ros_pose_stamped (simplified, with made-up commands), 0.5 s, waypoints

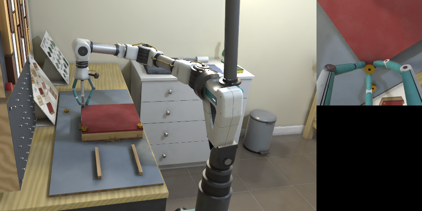R 605 -439 81, 0 0 -100, 90 45 0, 23, tips 0 -17 200, 16 8 200, -16 9 200. Base. Camera 617 1049 784, -24 -87 -43, -97 24 7
pose: {position: {x: 0.6046, y: -0.4392, z: 0.0813}, orientation: {x: -0.527, y: -0.850, z: 0.000, w: 0.001}}
gripper: {position: 0.0231}
thumb: {thumb_x: 0.0000, thumb_y: -0.0172, thumb_z: 0.1997}
index: {index_x: 0.0165, index_y: 0.0082, index_z: 0.2001}
middle: {middle_x: -0.0160, middle_y: 0.0088, middle_z: 0.1996}
base: {forward: 0.0000, left: 0.0000, turn_left: 0.000}

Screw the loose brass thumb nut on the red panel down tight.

pose: {position: {x: 0.6048, y: -0.4391, z: 0.0817}, orientation: {x: -0.526, y: -0.851, z: 0.000, w: 0.001}}
gripper: {position: 0.0310}
thumb: {thumb_x: 0.0000, thumb_y: -0.0221, thumb_z: 0.1997}
index: {index_x: 0.0188, index_y: 0.0110, index_z: 0.2002}
middle: {middle_x: -0.0194, middle_y: 0.0108, middle_z: 0.1997}
